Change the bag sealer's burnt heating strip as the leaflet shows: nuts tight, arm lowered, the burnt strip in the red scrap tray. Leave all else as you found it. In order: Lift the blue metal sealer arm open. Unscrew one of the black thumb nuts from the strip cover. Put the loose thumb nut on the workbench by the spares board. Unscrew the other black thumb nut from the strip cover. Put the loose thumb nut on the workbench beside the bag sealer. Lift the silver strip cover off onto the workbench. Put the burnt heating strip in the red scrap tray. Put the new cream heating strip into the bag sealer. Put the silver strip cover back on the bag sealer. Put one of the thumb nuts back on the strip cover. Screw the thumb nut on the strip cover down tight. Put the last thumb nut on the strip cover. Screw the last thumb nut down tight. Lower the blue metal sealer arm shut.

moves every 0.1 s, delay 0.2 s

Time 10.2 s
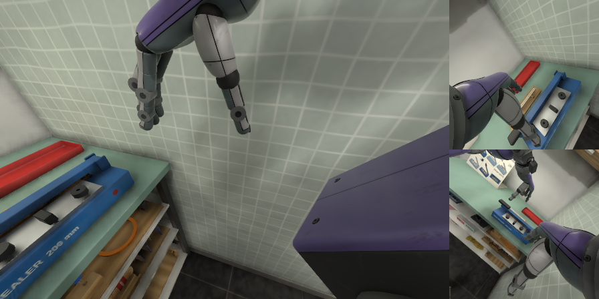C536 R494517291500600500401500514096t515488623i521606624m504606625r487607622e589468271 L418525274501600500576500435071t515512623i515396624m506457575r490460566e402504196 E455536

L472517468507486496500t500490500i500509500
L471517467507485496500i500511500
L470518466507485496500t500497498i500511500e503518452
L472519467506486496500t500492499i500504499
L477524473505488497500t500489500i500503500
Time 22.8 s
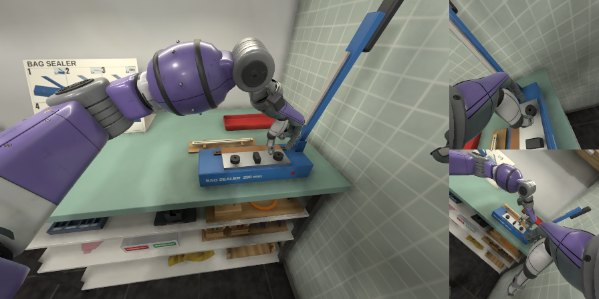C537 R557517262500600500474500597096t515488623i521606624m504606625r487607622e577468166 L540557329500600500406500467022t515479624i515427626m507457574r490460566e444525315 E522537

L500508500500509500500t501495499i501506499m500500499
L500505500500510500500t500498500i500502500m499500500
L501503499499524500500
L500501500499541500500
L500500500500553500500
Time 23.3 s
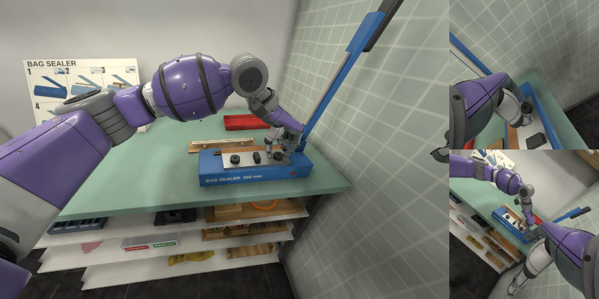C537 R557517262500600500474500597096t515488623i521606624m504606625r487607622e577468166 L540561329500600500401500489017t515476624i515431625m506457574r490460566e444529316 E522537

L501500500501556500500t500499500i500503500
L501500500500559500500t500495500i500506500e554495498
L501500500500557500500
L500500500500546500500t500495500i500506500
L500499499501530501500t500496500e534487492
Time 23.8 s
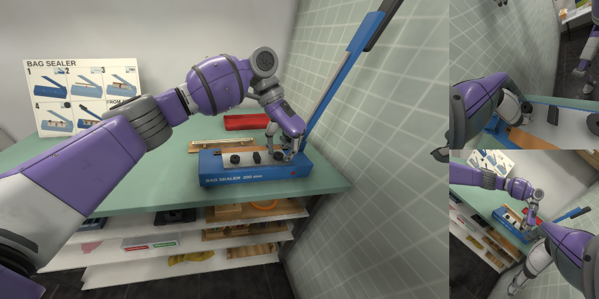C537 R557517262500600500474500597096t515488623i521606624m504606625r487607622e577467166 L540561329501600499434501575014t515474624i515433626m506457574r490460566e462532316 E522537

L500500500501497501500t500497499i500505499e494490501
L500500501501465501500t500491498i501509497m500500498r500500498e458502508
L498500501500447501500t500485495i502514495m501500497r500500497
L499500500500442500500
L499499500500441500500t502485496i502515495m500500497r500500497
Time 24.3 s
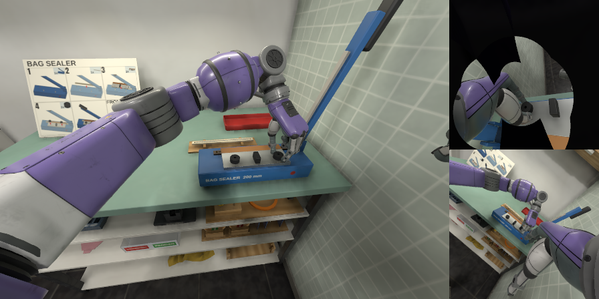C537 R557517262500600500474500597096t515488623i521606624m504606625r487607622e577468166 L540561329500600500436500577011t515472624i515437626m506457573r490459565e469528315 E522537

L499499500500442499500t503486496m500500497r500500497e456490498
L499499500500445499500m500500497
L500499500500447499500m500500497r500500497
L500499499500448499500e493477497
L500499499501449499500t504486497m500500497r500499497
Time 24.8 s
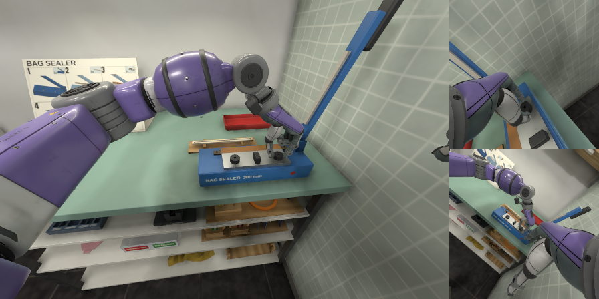C537 R557517262500600500474500597096t515488623i521606624m504606625r487607622e577468166 L540561329499600500401499487010t514471624i515437625m507456569r490459561e445526316 E522537

L500499499501449500500
L500500499500446500500m500500497r500499498e530484501
Re500504500 L501499499501442500500
L501499499501442500500m500499498r499499499
L501499499501444500500t503491497i502511497r500499499
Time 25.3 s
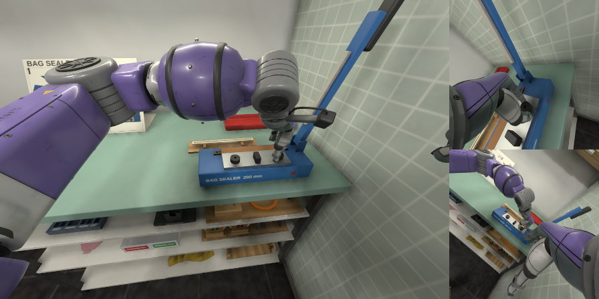C537 R557516262500600499474501597096t515488623i521606624m504606625r487607622e577467166 L540560329500600499452499413009t514471624i515436625m507456565r490458557e450516315 E522537

L501499499501458501500t501497499i501503499m500500501r500500501e540492494
L501499499501477501500t500501500i500499500
L501499500501512500500t500502500i500499500r500501501
L501500500501541500500t500502500i500499500e464501504
L500499500501555500500t500503500i500499500
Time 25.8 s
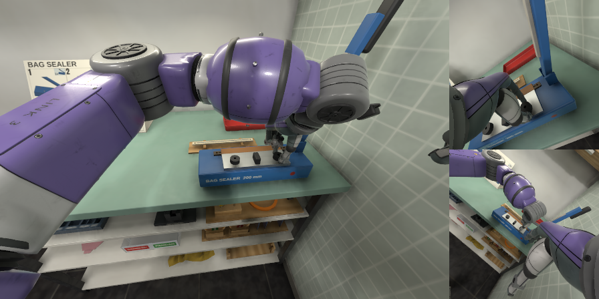C537 R557517262500600499474501597096t515488623i521606624m504606625r487607622e577468166 L540562329500600499517499402012t514472624i515434626m507456565r490458557e469512313 E522537

L500499500500558500500t500504500i500496499m500500502r500501501
L500499500500558499500i500496499m500501505r500501505e455513501
L499500501500555499500i500497500m500500506r500501506
L499499501500554499500t501501500m500500506r500501506
L500499501499552499500m500500505r500500504
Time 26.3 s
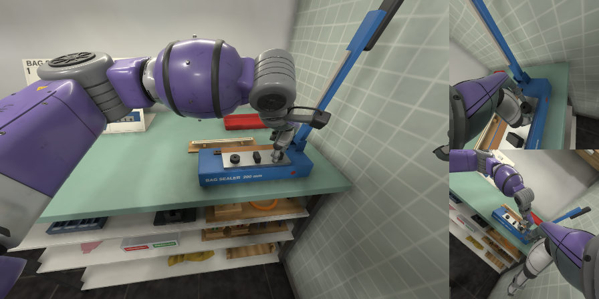C537 R557516262500600500474500597096t515488623i521606624m504606625r487607622e577468166 L540561328499600500428499430018t514476624i515430625m507457568r490459560e449515315 E522537

L500500501499551499500i500501500m500500502
L501500501499551499500m499500502
L501500501500552499500r500500501
L501500500500554500500
L500500500500557500500t500496500i500505500
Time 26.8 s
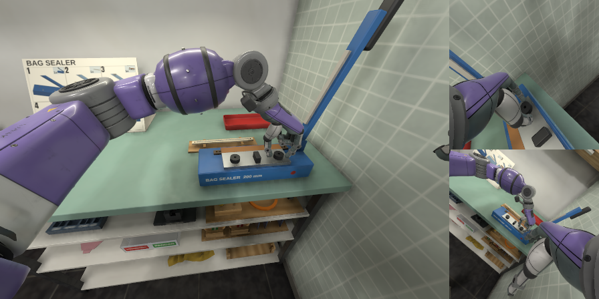C537 R557516262500600500474500597096t515488623i521606624m504606625r487607622e577468166 L540560329500600500401500516018t515477624i515429625m506457574r490460565e446524315 E522537

L500500500500559500500
L500500499500552500500i500505500e558492492
L501500499500537501500t500497500i500505500
L500500500501512501500t500498500i500503499
L500501500501477501500t501493499i501508498m500500498r500500498
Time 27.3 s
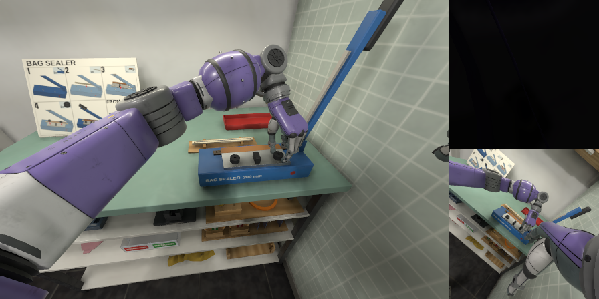C537 R557517262500600500474500597096t515488623i521606624m504606625r487607622e577468166 L540561329501600499456501590014t515474624i515434626m506457574r490460566e470528315 E522537

L499500501501452501500t501487497i502511496m501500497r500500497e445506510
L498500501500442501500t502486496i502512496
L499500500500442500500t503485496i501513496m500500497r500500497
L499500499500444500500t504487497i501514496m500500497r500500497e452490498
L499500499500447499500m500500497
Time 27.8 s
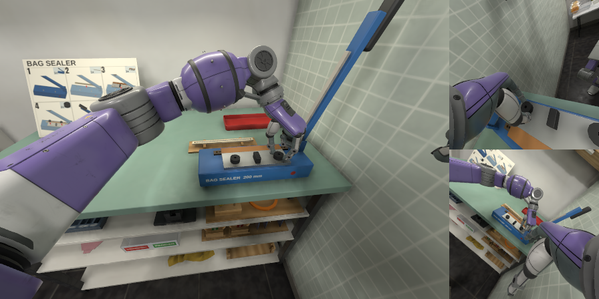C537 R557517262500600500474500597096t515488623i521606624m504606625r487607622e577468166 L540561329499600500414499551010t513472624i516436625m507457571r490460563e459528316 E522537

L499500499500448499500m500500497r500500497
L500500498500448499500
L500500498500447500500t505487496m500500497r500499497e502488499
L501500498500446500500
L501500498501444500500t505487497i502514496m500500497r500499498
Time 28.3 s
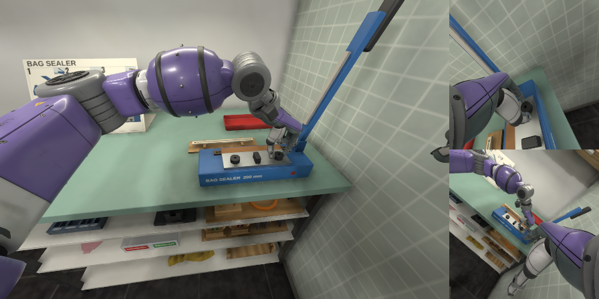C537 R557517262500600500474500597096t515488623i521606624m504606625r487607622e577468166 L540561329500600499408499460010t513471624i515436625m507457567r490460559e443522315 E522537

L501500498501443500500
L502500498501442500500e547484498
L502500499501443500500t505489497i502512497m500499499r500499499e553482494
L502499499501452501500t502496499i501505499e545485493
L502499499501470501500t500501500i500499500m500500501r500500501
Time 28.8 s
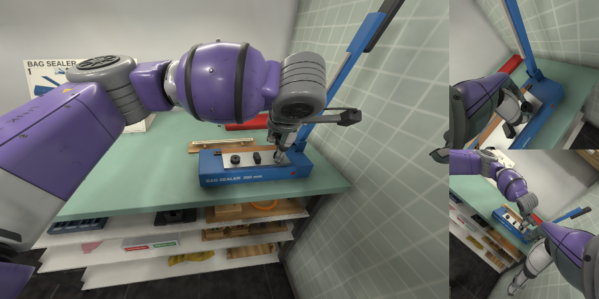C537 R557517262500600500474501597096t515488623i521606624m504606625r487607622e577467166 L540561329501600499486499401010t513471624i515436625m507456564r490458557e458516315 E522537

L502500500501502500500t500501500i500499500r500501501e500496499
L501500500501535500500t501502500i500499500e470499504
L500500500501553500500t500502500i500499500
L499500500500558500500t500504500i500497500e451510504
L500500500500557500500t500503500
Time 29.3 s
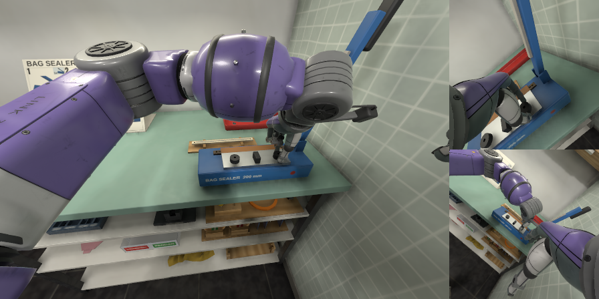C537 R557516262500600500474500597096t515488623i521606624m504606625r487607622e577468166 L540561329500600500487500401014t513473624i515433626m507456565r490459557e464512314 E522537

L500499501500557499500t501502500m500501504r500501504
L499500501500555499500m500500506r500501506e472515499
Re500500500 L499499502500552499500m500500506
L500499501500551499500t501501501m500499505r500500505
L501501501499550499500m500501503
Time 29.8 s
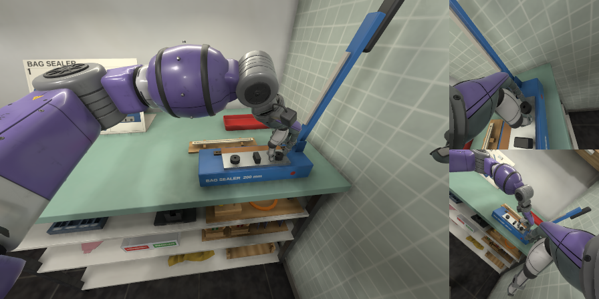C537 R557517262500600500474500596096t515488623i521606624m504606625r487607622e577468166 L540562329499600500410499457018t514476624i515430626m507457569r490460562e444519315 E522537

L501499501499552499500t501500500m499500502
L500500500500555500500m499500502r500500501
L500501500500557500500t500495500i500505500r500500501
L501501500500558500500t500495500i500506500
L501501500500555500500t500495500i500506500
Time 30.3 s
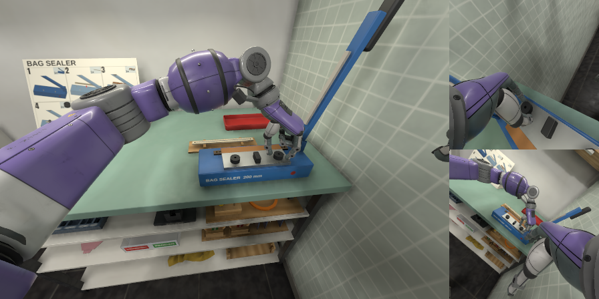C537 R557516262500600500474500597096t515488623i521606624m504606625r487607622e577468166 L540561329500600500412500548018t515477624i515429626m506457573r490460565e452527316 E522537

L500500499500543501500t500495500i500506500
L500500499501527501500t500496499i500505499
L500500500501513501500t500491497i501509497m500500498r500500498
L500500500t500485495i502513495m500500497r500500497
hold
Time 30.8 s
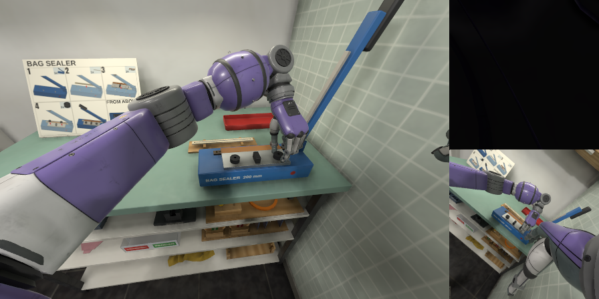C537 R557517262500600500474500597096t515488623i521606624m504606625r487607622e577468166 L540561329501600499467501594011t515473625i515436626m506457574r490460566e476527313 E522537

Lt500485496i502513496m500500497r500500497
L499499500501494501500m500500497r500500497e493497503
L500499500501474501500m500500497
L500499501500454500500t501485496m500500497r500500497
L499499501500445499500e438505508
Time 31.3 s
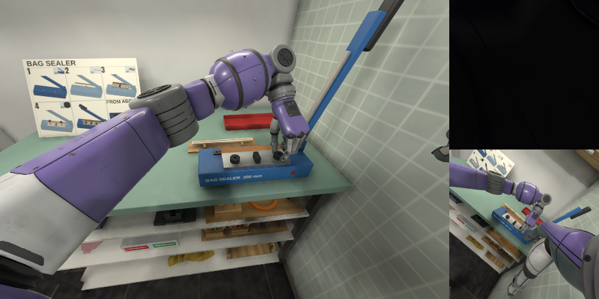C537 R557517262500600500474500597096t515488623i521606624m504606625r487607622e577468166 L540561329499600500462500592010t515471624i515437625m506457569r490460561e477526313 E522537

L499499500500441499500m500500497r500499497
L500499500500443499500
L500499500500446499500i502514496m500500497r500499498e462487497
L500499500500448499500
L500500499500448499500
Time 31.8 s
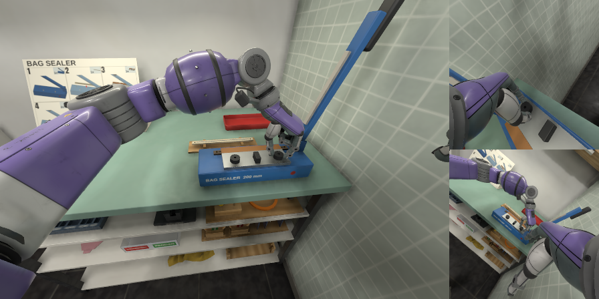C537 R557516262500600500474500597096t515488623i521606624m504606625r487607622e577468166 L540561329499600500402499521009t514471624i515437625m506456565r490459558e450527316 E522537

L500500499500448499500t503486496m500499499r500499499e499490499
L500500500500447500500
L500500500500444500500
L500499500501442500500
L501500499501443501500e546482498
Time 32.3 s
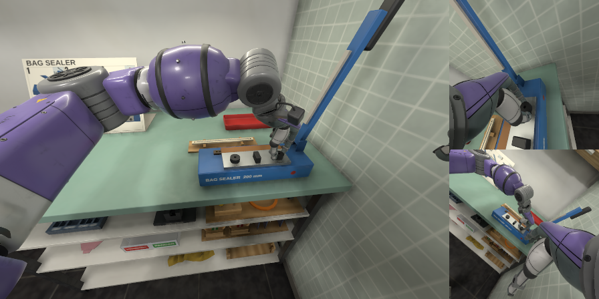C537 R557516262500600500474500597096t515488623i521606624m504606625r487607622e577468166 L540561329500600499426499432010t514471624i515436625m506456563r490457556e445520315 E522537

L501500499501442501500
Re499499500 L501500499501442501500e554479490
L501500499500441501500e555470483
L500499499500450502500t502493498i501507498e545471481
L500498499501464502500t501500500i500501500e533481484
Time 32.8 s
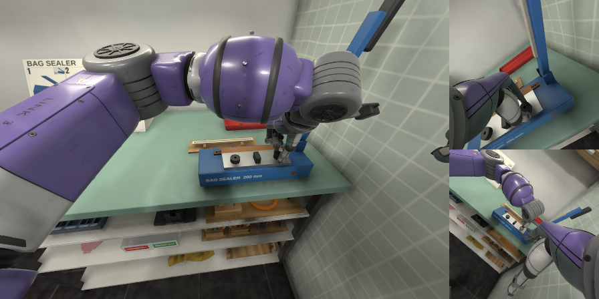C537 R557517262500600499474501596096t515488623i521606624m504606625r487607622e577467166 L540561329501600500521499402010t513471624i515436625m506456563r490457556e467512313 E522537

L500498500500492501500t500501500i500499500
L500499500500526500500t500502500i500499500
L500500500500549500500t500502500i500499500
L500500500500556500500t500503500i500498500
L500500500500558500500t500505500i500495499m500500502r500501504
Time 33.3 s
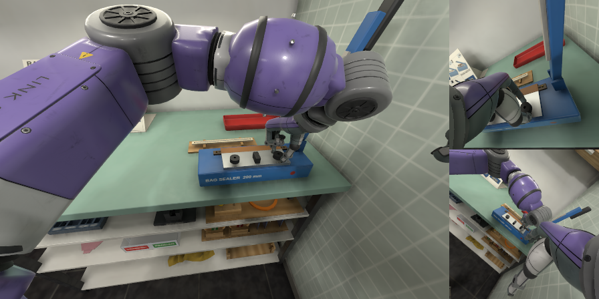C537 R557517262500600500474500597096t515488623i521606624m504606625r487607622e577468166 L540561329500600500534500406013t514473624i515434626m506456563r490457556e476503309 E522537

L499500500500558500500t501504500m500501507r500501505e447509506
L499500500500558500500t501502500i500498500m500502508r500501506
L500499500500555500500m500501507r500501505
L500500500499554500500m500500505r500501505
L500500501499551499500m500500502
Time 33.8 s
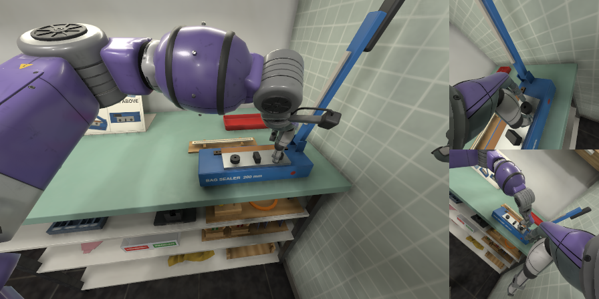C537 R557517262500600500474500597096t515488623i521606624m504606625r487607622e577468166 L540561329499600501437500422019t514477624i515429625m506457570r490459562e451507313 E522537

L500500502499549499500t501498501i500503500m500499502e493519503
L500500501499548499500t501496501i500506500e505526505
L501500501499548500500t501495500i500506500e516537506
L500501500499543500500t500494500i500506500
L500501500500531500500t500498499i500502499
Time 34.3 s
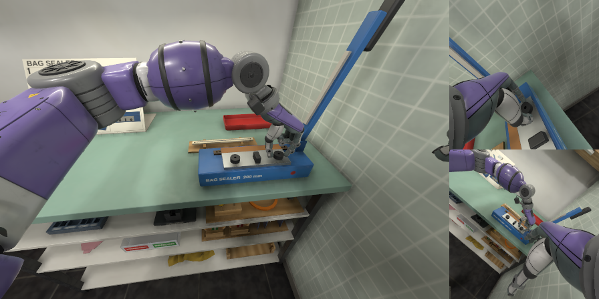C537 R557516262500600500474500597096t515488623i521606624m504606625r487607622e577468166 L540560329500600500400500501015t515475625i515433626m506457574r490460566e443518315 E522537

L500500500500508500500t500494498i501507498m500500499
L500501500500477500500t500489497i502512497m500500497r500500497
L499500500500456500500t501485496i502514496
L499500500500450500500m500500497r500500497
L500500500500449500500i502514495m500500497r500500497e490476496
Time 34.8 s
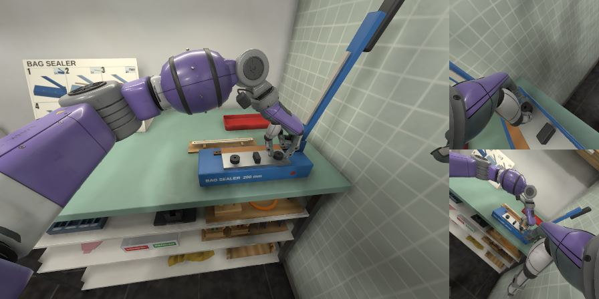C537 R557517262500600500474500597096t515488623i521606624m504606625r487607622e577468166 L540561329499600500401499513010t514471624i516436625m506456572r490460564e448526316 E522537

Re501501500 L500500500501449500500m500500497
L500500500501449500500i502514496m500500497r500500497e513476499
L500500500500446500500
L500500500501444500500t504487496m500500497r500499497
L500500500501442500500e547485497
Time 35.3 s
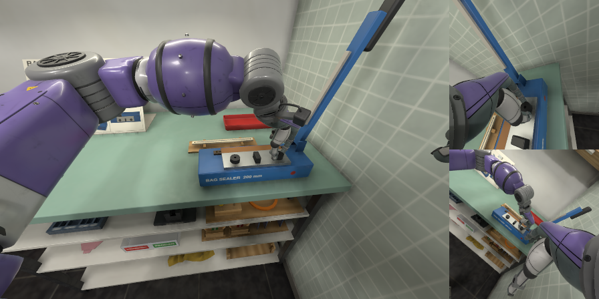C537 R557516262500600500474500597096t515488623i521606624m504606625r487607622e577468166 L540560329499600499429499429009t514471624i515436625m507456568r490459560e445515314 E522537

L500500500501441500500
L500500500501442501500m500500497r500499498e554490491
L501500499501441501500t502488497i502512496m500500498e556485485
L501500499501451501500t501494499i501505499m500500499r500500499e546485484
L501499499501467501500t501500500i500499500m500500502r500501501e529486486
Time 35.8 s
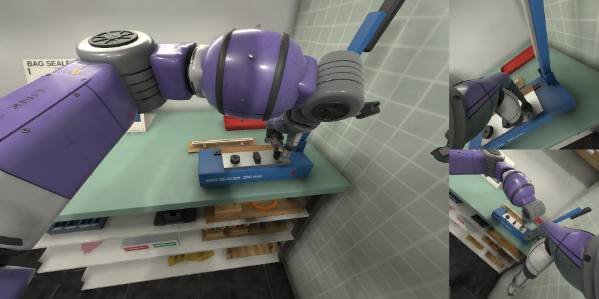C537 R557517262500600500474501597096t515488623i521606624m504606625r487607622e577468166 L540561329500600499523499403010t515471624i515436625m507456564r490458557e468509313 E522537

L500499500500499501500t501501500e504487494
L500500500500531500500t501502500i500499500
L499500500500551500500t500503500i500499500
L499499500500557500500t500504500i500497500
L500499500500558500500t500504500
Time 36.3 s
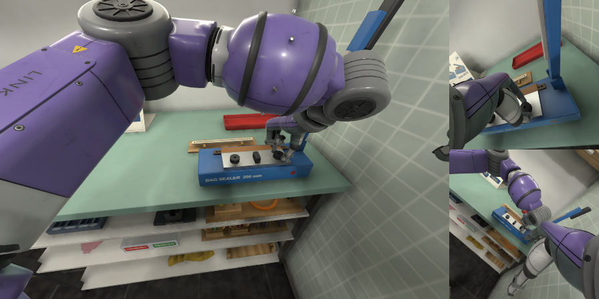C537 R557516262500600500474500597096t515488623i521606624m504606625r487607622e577468166 L540560329500600500531500405013t515473624i515433626m507456566r490459557e475502309 E522537

L500500500499557500500t500502500i500497500m500500502r500500502e450511506
L500500500499557500500m500501505r500501505
L499500501499555499500m500500506r500501506
L499500501500552499500m500500505r500501506e472519502
L500500501500549499500r500500504
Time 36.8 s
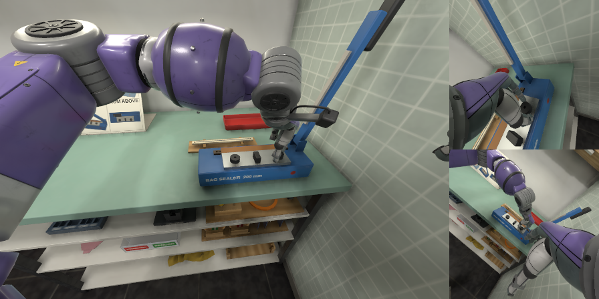C537 R557516262500600500474500597096t515488623i521606624m504606625r487607622e577468166 L540560328499600500434499425018t515477624i515430626m507457569r490460560e450506313 E522537

L501500501499547499500t500498500i500504499m499500503r500500503
L500501501499546500500t500496500i500506499e506530506
L500500501499548500500i500505500e517539507
L500501500499542500500t500497500i500504500
L500501500499531500500t500497500i500504500
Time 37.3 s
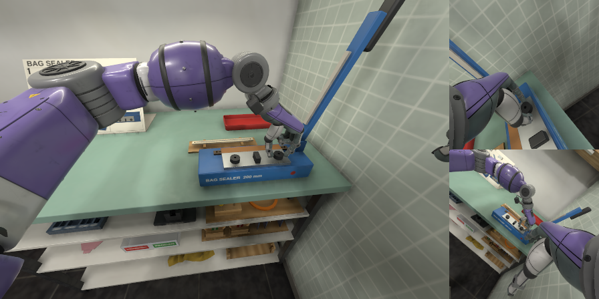C537 R557517262500600500474500597096t515488623i521606624m504606625r487607622e577468166 L540560329499600501400499503014t515474624i516433625m506457574r490460566e444518315 E522537

L500500500500505500500t500497500i499500500
L500500500500474500500t500499500i500503499
L500500500500454500500t500493498i501508498m500500498r500500498
L500500500501449500500t501488497i502514496m500500497r500500497
L500500500501449500500t502488497i502514496e490476496
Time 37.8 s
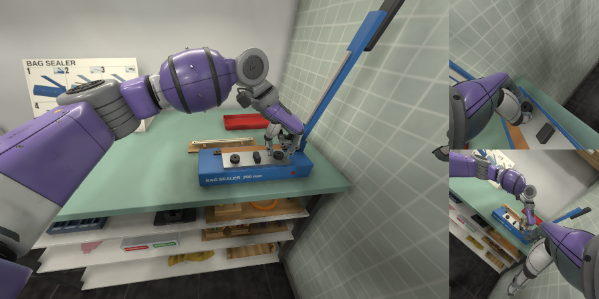C537 R557516262500600500474500597096t515488623i521606624m504606625r487607622e577468166 L540560329499600500401499511011t515472624i515434625m506457574r490460566e448525316 E522537

L500499500500450499500t502487497i502514496m500500497r500500497e501471496
L500499500500449499500m500500497r500500497
L500500500500446500500m500500497
L500500500501443500500m500500497r500500497e540481498
L500500500501442500500
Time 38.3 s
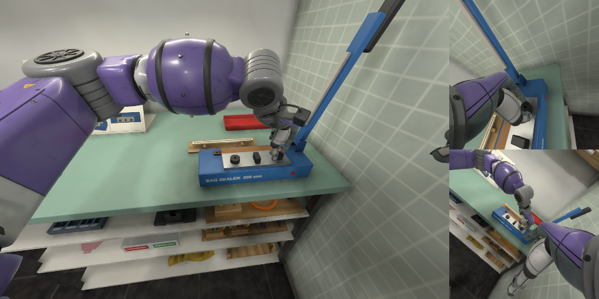C537 R557517262500600500474500597096t515488623i521606624m504606625r487607622e577468166 L540561329500600499430500428009t515471624i516436625m506456570r490460561e445514314 E522537

L500500500501441501500m500500497r500499497
L501500500500441501500e556493491
L501500499500442501500t502489497i501511497e554489486
L500500499500454501500t501495499i500505499e541489486
L500499499500468501500t501500500i500499500m500500502r500501501e529488487
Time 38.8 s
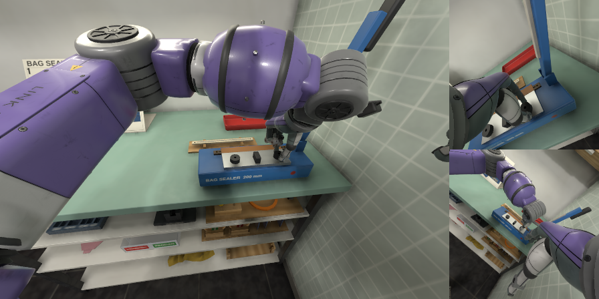C537 R557516262500600500474500597096t515488623i521606624m504606625r487607622e577468166 L540560329501600500535500406010t514471624i516436625m506456566r490459558e473506311 E522537

L500499499500483501500t501501500
Lt501502500i501499500
Lt500502500i500498500
Lt500504500i500497500
Li500497500
